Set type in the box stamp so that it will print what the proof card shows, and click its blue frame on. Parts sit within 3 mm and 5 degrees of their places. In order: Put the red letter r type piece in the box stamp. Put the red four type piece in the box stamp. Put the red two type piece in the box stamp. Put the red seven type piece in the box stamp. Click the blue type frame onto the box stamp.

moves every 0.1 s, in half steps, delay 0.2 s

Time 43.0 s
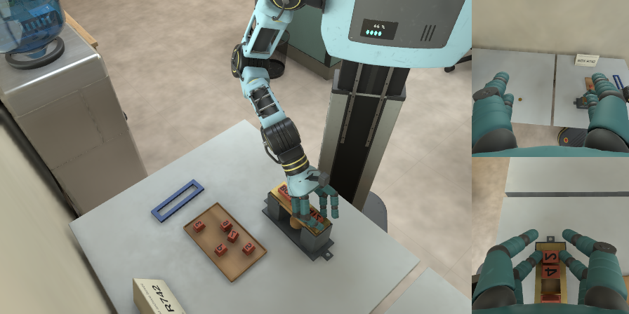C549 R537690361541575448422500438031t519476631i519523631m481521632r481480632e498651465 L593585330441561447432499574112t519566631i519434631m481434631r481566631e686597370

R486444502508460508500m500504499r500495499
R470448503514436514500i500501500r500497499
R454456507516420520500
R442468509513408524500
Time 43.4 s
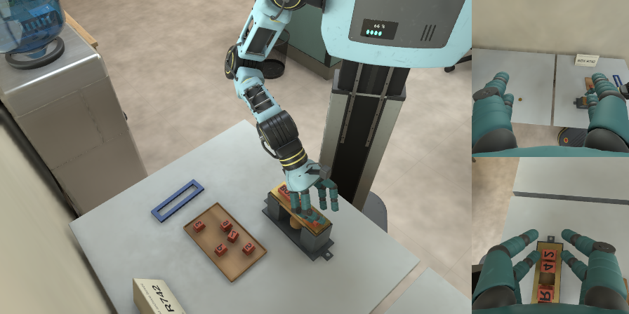C549 R535682362546579459435499424031t519476631i519523631m481524631r481476631e491649458 L593585330441561447432499574112t519566631i519434631m481434631r481566631e686597370

R438478513511402524500
R436488515507398524500m500499500
R436496517503396524500
R436502517499394524500
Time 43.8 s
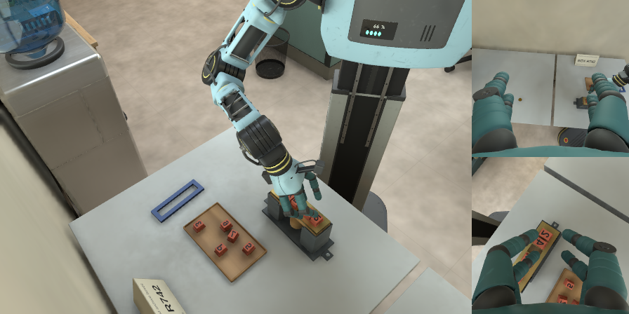C549 R525678364547588491484499401032t519476631i519524631m481525631r481476631e479642442 L593585330441561447432499574112t519566631i519434631m481434631r481566631e686597370

R436506517498392520500
R434510516496390516500
R432514516496388512500e473456453
R430520516498386508500e473456459
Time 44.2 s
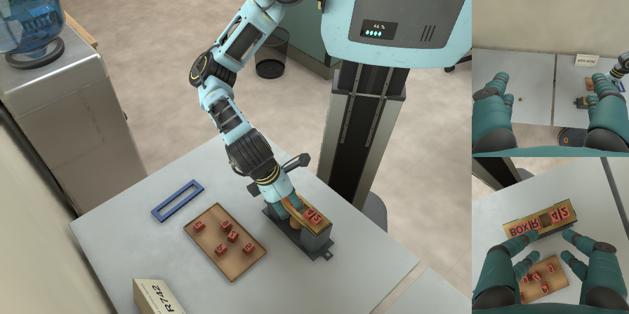C549 R514679367534593515545498411032t519476631i519524631m481524631r481476631e474636432 L593585330441561447432499574112t519566631i519434631m481434631r481566631e686597371

R428522516500386504500e473452459
R428526512502388502500e483460462
R430528510506388500500
R432532506510390500500
